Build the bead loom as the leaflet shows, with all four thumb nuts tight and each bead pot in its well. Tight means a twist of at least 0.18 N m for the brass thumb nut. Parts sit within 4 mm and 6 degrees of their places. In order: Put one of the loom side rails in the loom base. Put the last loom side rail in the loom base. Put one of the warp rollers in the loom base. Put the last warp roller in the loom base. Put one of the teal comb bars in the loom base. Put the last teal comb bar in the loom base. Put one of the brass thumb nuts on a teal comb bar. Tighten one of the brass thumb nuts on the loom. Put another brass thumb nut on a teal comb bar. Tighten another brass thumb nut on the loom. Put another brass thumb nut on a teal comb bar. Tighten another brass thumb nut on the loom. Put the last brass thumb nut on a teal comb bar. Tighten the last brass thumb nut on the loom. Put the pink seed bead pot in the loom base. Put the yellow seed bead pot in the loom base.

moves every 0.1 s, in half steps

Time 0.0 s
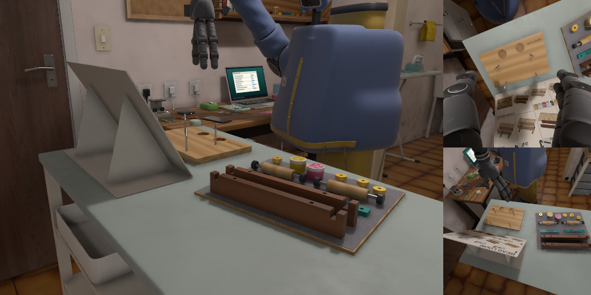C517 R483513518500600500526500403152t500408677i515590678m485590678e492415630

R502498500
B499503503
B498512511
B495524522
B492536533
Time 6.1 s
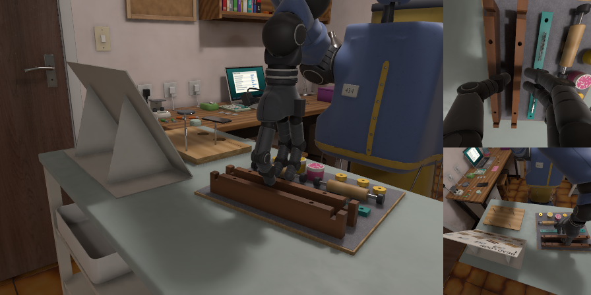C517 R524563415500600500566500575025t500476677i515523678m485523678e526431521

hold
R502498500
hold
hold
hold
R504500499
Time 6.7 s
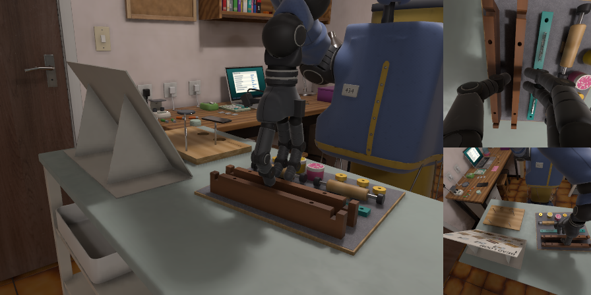C517 R524563415500600500566500575025t500476677i515523678m485523678e526431521

R504504499
R502508500
R502510500e487516494
R502510500e485518494
Re491514495
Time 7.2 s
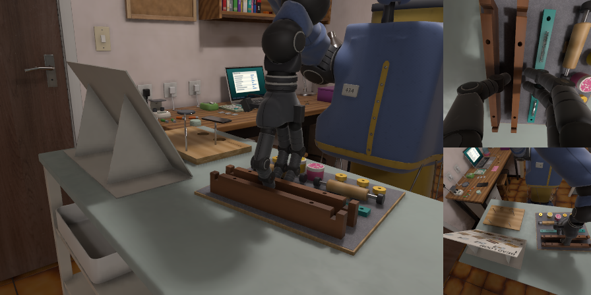C517 R524566415500600500566500575025t500476677i515523678m485523678e524433520

hold
hold
hold
Rt500504500i500496500m500496500
Rt500505500i500495500m500495500
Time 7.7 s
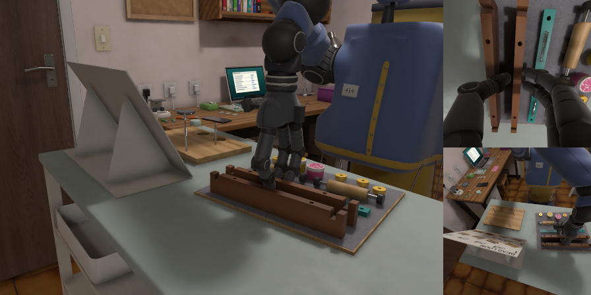C517 R524566415500600500566500575021t500477677i515521678m485521678e524433520

Rt500505500i500495500m500495500
Rt500505500i500495500m500495500
Rt500505500i500495500m500495500
Rt500502500i500498500m500498500
Rt500507496i500494497m500494497
Rt500515493i500488495m500488495
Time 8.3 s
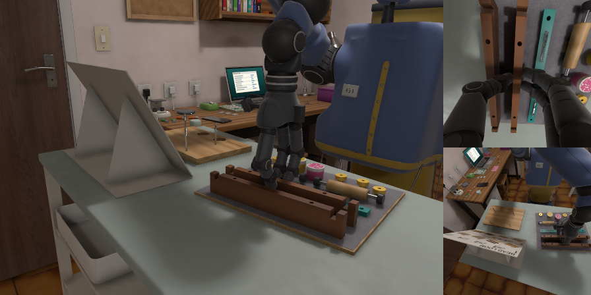C517 R525566415500600500566500575012t500482677i515517679m485517679e524433520

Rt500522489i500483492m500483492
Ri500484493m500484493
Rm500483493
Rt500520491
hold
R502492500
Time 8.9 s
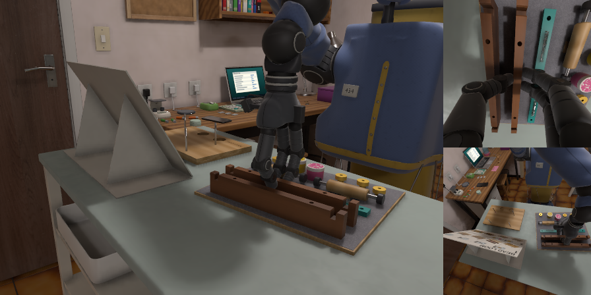C517 R524566415500600500566500575010t500483676i515516678m485516678e524433520

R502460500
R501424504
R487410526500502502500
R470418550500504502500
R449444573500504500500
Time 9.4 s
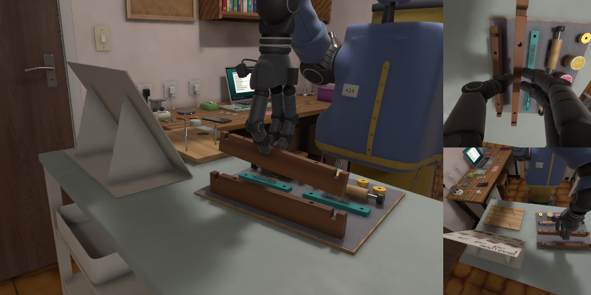C517 R521549420499600500567501574010t500483676i515516677m485516678e526424529

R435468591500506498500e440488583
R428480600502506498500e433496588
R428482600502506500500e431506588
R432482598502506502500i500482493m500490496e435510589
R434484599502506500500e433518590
